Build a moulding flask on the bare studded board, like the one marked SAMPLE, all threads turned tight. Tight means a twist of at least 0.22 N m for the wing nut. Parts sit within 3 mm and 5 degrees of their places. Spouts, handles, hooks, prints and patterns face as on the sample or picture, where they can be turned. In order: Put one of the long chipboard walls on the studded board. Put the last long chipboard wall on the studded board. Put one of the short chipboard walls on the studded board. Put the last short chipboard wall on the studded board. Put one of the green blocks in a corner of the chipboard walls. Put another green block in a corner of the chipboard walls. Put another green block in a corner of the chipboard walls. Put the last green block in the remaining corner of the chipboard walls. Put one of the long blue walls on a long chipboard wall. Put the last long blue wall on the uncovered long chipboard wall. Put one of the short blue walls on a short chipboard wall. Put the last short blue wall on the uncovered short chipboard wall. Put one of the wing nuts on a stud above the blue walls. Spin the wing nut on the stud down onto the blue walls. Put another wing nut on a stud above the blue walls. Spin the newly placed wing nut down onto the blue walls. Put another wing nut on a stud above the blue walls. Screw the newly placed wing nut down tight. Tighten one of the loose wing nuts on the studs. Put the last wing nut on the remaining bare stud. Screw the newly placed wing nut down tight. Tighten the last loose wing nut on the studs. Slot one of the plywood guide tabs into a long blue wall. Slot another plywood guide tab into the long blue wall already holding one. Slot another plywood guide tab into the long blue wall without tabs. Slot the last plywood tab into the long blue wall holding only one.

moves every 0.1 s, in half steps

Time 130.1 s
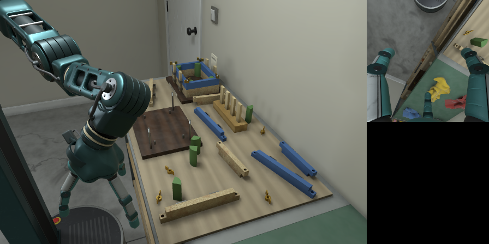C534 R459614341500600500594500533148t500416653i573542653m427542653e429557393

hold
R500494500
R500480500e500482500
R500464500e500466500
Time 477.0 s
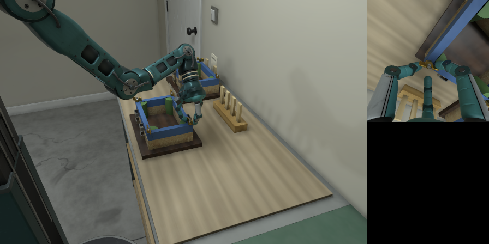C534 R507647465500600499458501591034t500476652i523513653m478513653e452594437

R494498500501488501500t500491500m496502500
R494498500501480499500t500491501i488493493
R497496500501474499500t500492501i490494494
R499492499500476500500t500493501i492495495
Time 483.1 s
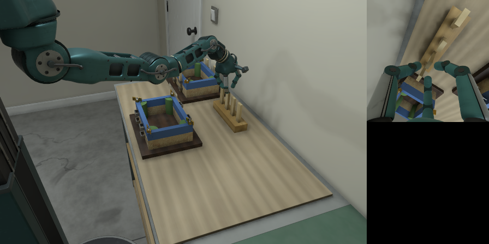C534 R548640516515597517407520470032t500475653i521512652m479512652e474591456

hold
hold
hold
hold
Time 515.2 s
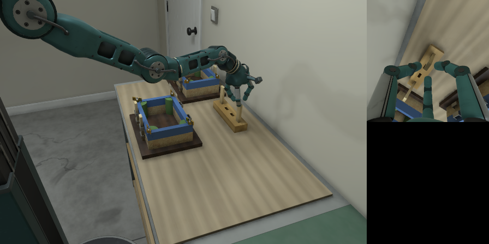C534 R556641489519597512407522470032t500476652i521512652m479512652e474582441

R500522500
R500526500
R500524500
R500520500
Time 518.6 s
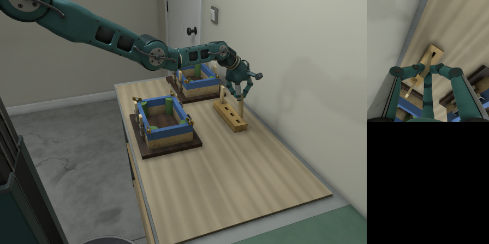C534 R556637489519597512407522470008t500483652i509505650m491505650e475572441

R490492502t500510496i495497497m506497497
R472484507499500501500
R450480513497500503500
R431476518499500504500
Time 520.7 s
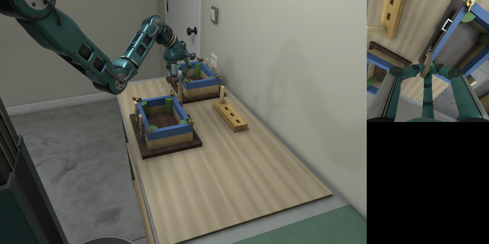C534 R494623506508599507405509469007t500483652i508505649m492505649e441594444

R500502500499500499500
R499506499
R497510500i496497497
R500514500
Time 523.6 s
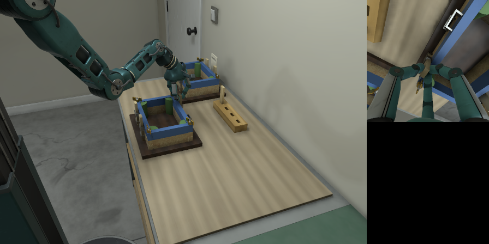C534 R493645506508600506405509470008t500482652i509505649m492505649e438597441

Rt500499500i501501500m499501500
Rt500498499i502501500m498501500
R500500500t500498499i503502500m497502500
Rt500496499i504502500m496502500
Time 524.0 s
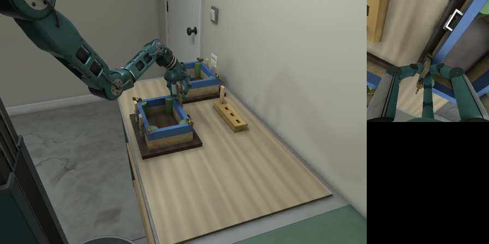C534 R493645506508600506405509470014t500479652i511506649m489506649e438597441

Rt500497500i504502500m496502500
Rt500499501i505503502m494503502
Ri506503503m494503503
Rm495503502
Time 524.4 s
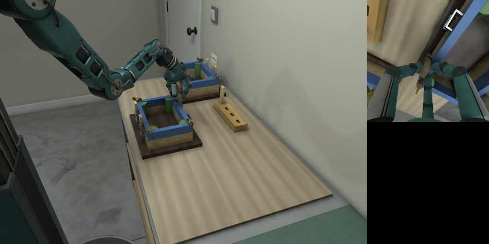C534 R493645505508600506405509470024t500477653i517510651m483510651e438597441

Ri503502501m497502501
Rm498501501
hold
Ri501501501
R500496500
R500484500
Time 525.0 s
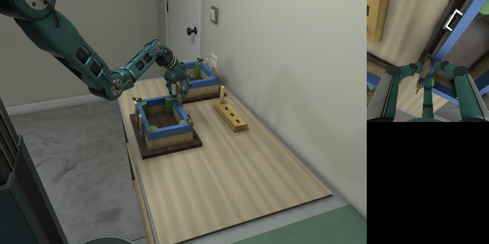C534 R493645506508600506405509470028t500477653i520511653m480511653e438597441

R500468500t500498500i502501500m498501500
R504460501501500499500
R510456504503500497500
R525450512504500496500
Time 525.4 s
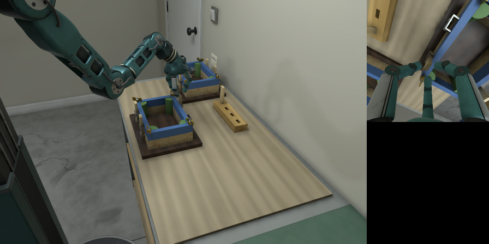C534 R494638506509599506405510470032t500476653i521512653m479512653e439596442

R543446521507500495500
R559446527507500495500
R568446533508498494500
R572448534508498494500
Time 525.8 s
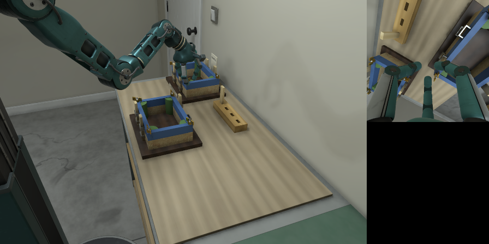C534 R506625512513598512406516470033t500475653i522512653m479512653e446590447

R575448534510500493500
R574450535510500493500
R575454537510500493500
R577456538510500493500
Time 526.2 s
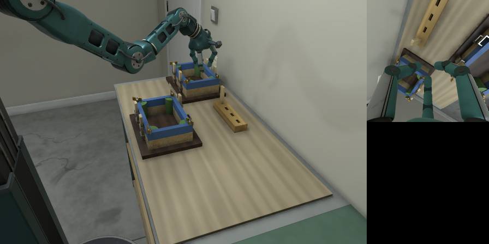C534 R523614520518597518407523471033t500475653i522512653m479512653e457578454

R576458535510500493500
R571462533510500493500
R562470527510500493500
R545482522508500494500
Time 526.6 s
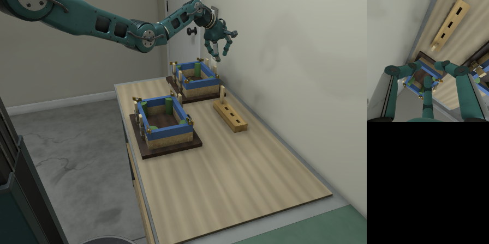C534 R539606527522594525408529473033t500475653i522512653m479512653e466563459

R530492514505500494500
R514496508504500496500
hold
R500500500
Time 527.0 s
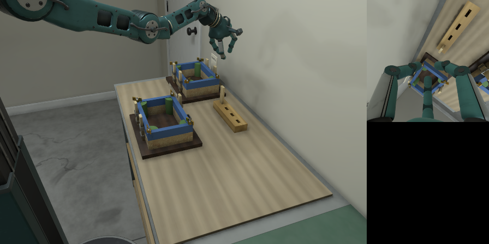C534 R543604529525593527409532473033t500475653i522512653m479512653e468558460

hold
hold
R500508500e499510499
R500520500e500522500
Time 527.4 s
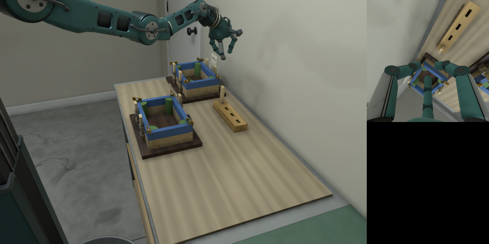C534 R543606529525593528409532473033t500475653i522512653m479512653e468559460

R500534500e500534500
R500542500e500542500
R500552500e499546499
R500554500e499546499
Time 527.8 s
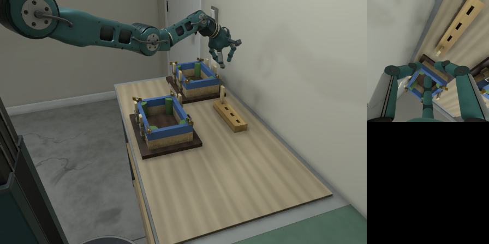C534 R543615529525593527409532473033t500475653i522512653m479512653e468568460

R500550500e500544500
R500542500e500544500
R500540500e500544500
R500544500e500544500
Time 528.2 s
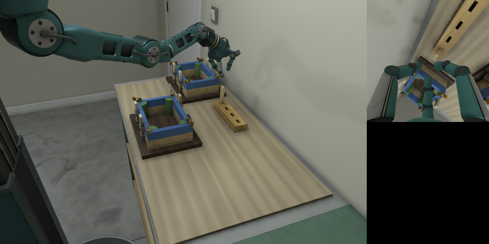C534 R543626529525593527409532473033t500475653i522512653m479512653e468578460

R500544500e500544500
R500542500e500544500
R500542500e500544500
R500540500e500544500
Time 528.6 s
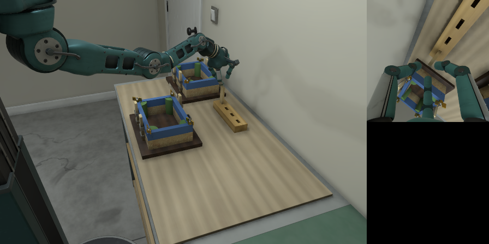C534 R543636529525593527409532473033t500475653i522512653m479512653e468588460

R500530500e500544500
R500518500e500528500
hold
hold
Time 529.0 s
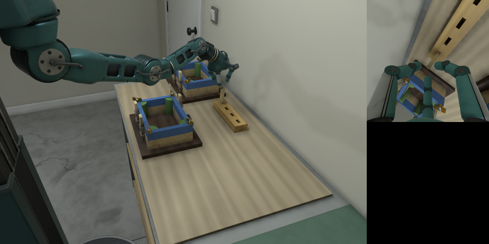C534 R543639529525593528409532473033t500475653i522512653m479512653e468594460

hold
hold
hold
R500506500
R500514500
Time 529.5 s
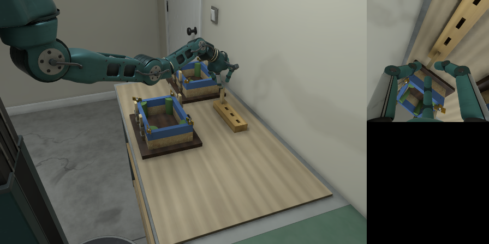C534 R543640529525593527409532473033t500475653i522512653m479512653e468594460

R500520500
R500524500501498499500
R500526500
R500526500500500500500
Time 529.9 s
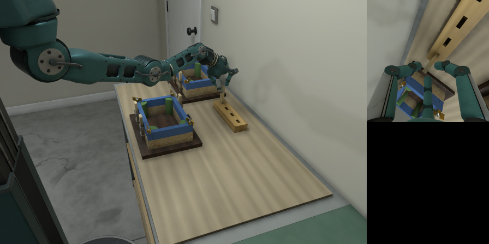C534 R543645529525593528410533473033t500475653i522512653m479512653e468594459

R500520500
R500514500
hold
hold
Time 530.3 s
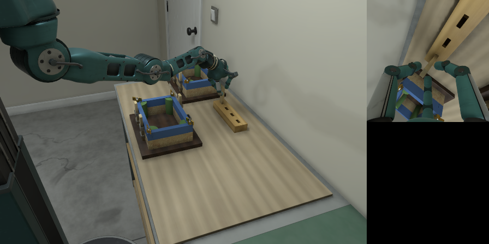C534 R543648529525593528409533473033t500475653i522512653m479512653e468593460

hold
Rt500506500i495497500m505497500
Rt500512500i490494500m510494500
Rt500512500i489494500m511494500
Rt500504498i494497497m505497497
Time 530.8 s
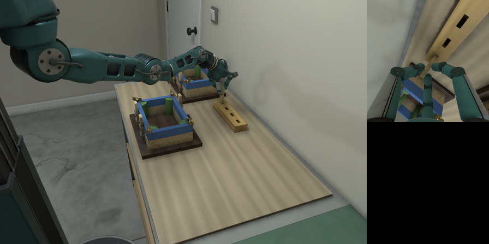C534 R543648529525593528409533473016t500484654i515509654m485508653e468593460

Rt500506496i491495495m508495495
Rt500510494i489493493m512493493
Ri490494494m509495495
Rt500508496i494496496m503498498
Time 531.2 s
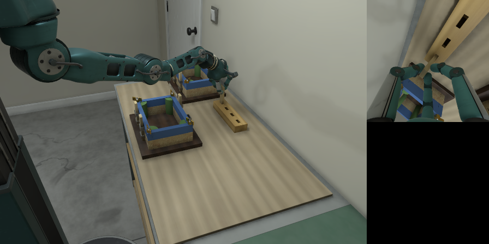C534 R543648529525593528409533473013t500484652i513508652m489507651e468593460

hold
Ri494495497m502498499
Ri495495497m503497499
R500496500i495495497m502497499
